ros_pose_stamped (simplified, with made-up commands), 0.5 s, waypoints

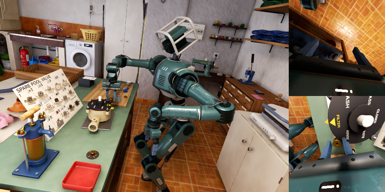R 455 38 954, 0 0 -100, 99 -14 0, 34. L 281 403 853, 0 0 -100, 0 100 0, 110. Base. Camera 579 1093 1437, -29 -88 -38, -96 27 12
right_pose: {position: {x: 0.4551, y: 0.0383, z: 0.9535}, orientation: {x: 0.755, y: 0.656, z: -0.001, w: 0.000}}
right_gripper: {position: 0.0342}
left_pose: {position: {x: 0.2806, y: 0.4028, z: 0.8533}, orientation: {x: 0.000, y: -1.000, z: 0.000, w: 0.000}}
left_gripper: {position: 0.1100}
base: {forward: 0.0000, left: 0.0000, turn_left: 0.000}

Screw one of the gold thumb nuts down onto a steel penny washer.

right_pose: {position: {x: 0.4555, y: 0.0380, z: 0.9538}, orientation: {x: 0.271, y: 0.963, z: -0.001, w: 0.001}}
left_pose: {position: {x: 0.2805, y: 0.4024, z: 0.8541}, orientation: {x: 0.000, y: -1.000, z: 0.000, w: 0.000}}
base: {forward: 0.0001, left: 0.0003, turn_left: 0.000}
